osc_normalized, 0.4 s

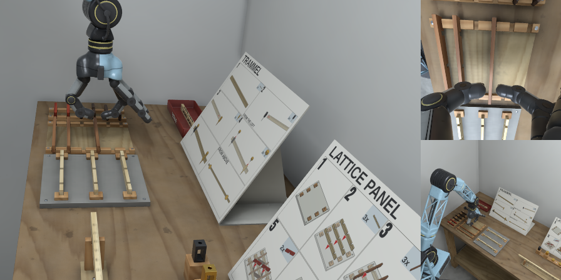R 589 -115 57, 0 0 -100, 96 -29 0, 16, tips 0 -21 158, 30 125 157, 0 19 160, -30 125 157. Camera 115 -1386 569, 51 78 -38, 86 -50 11

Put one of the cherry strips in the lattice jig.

[0.064, 0.162, -0.128, 0.000, 0.000, 0.000, 0.78, 0.000, 0.000, 0.000, 0.000, 0.000, 0.000, 0.000, 0.000, 0.000, 0.000, 0.000, 0.000]
